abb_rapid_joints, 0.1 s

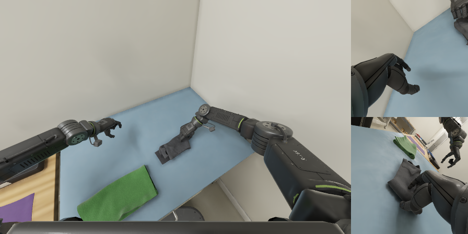R joints 61 22 -90 56 124 -67 -101, 489 -54 202, -8 15 -99, -45 88 17, 24, tips 13 13 104, 13 64 105, 6 37 63, -8 34 55, -18 33 50. L joints 19 75 -42 115 52 -31 20, 477 296 306, 15 -7 -99, -89 42 -17, 28, tips 13 -12 105, 13 -67 105, 5 -36 63, -8 -34 56, -18 -33 50. Torso joints 782. Base. Head 0 50. Camera 130 1 834, 64 0 -77, 0 -100 0
T_ROB_R: MoveAbsJ [61.2,22.0,-90.1,55.8,124.1,-66.8,-101.3], vmax, fine, tool0;
T_ROB_R: g_MoveTo 24.4;
T_ROB_R: Set_thumb [13.0,13.2,104.1];
T_ROB_R: Set_index [12.8,63.8,105.1];
T_ROB_R: Set_middle [5.5,36.5,62.7];
T_ROB_R: Set_ring [-8.1,34.0,55.2];
T_ROB_R: Set_little [-18.0,33.2,49.8];
T_ROB_L: MoveAbsJ [18.7,74.8,-41.5,115.0,52.4,-31.3,19.9], vmax, fine, tool0;
T_ROB_L: g_MoveTo 27.5;
T_ROB_L: Set_thumb [12.7,-11.5,104.7];
T_ROB_L: Set_index [12.8,-67.0,105.0];
T_ROB_L: Set_middle [5.5,-36.3,62.6];
T_ROB_L: Set_ring [-8.2,-33.8,55.8];
T_ROB_L: Set_little [-17.6,-33.4,49.7];
Set_torso [781.9];
Set_base [0.0,0.0,0.0];
Set_head [0.0,50.1];

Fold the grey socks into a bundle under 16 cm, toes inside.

T_ROB_R: MoveAbsJ [60.8,21.8,-89.8,56.1,124.0,-66.5,-101.2], vmax, fine, tool0;
T_ROB_R: g_MoveTo 19.0;
T_ROB_R: Set_thumb [12.9,16.6,104.1];
T_ROB_R: Set_index [12.8,59.9,105.1];
T_ROB_R: Set_middle [5.5,36.6,62.8];
T_ROB_R: Set_ring [-7.9,33.8,54.4];
T_ROB_R: Set_little [-17.6,33.4,49.1];
T_ROB_L: MoveAbsJ [18.8,74.8,-41.6,114.9,52.5,-31.3,19.8], vmax, fine, tool0;
T_ROB_L: g_MoveTo 27.6;
T_ROB_L: Set_thumb [12.7,-11.0,104.3];
T_ROB_L: Set_index [12.9,-67.1,104.8];
T_ROB_L: Set_middle [5.5,-36.3,62.7];
T_ROB_L: Set_ring [-8.2,-33.8,55.4];
T_ROB_L: Set_little [-18.2,-33.4,49.0];
Set_base [-0.1,0.1,0.0];
